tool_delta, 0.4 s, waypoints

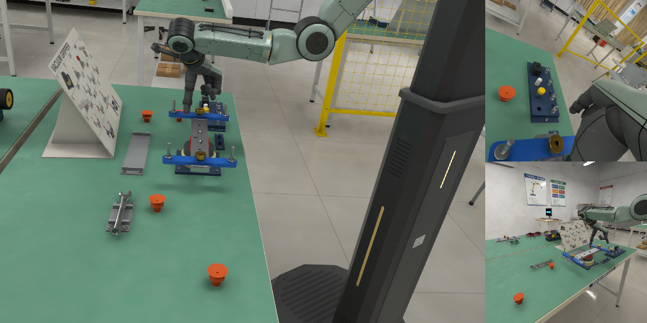R -74 494 1246, 3 100 3, 51 -4 86, 82, tips 19 -12 147, 19 125 148, 8 52 90, -13 48 80. Base. Camera 1432, 6 48 87, 99 -11 0

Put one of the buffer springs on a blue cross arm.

R503537483500502456476t500519501i500486501m500500500r500500499 B500500500
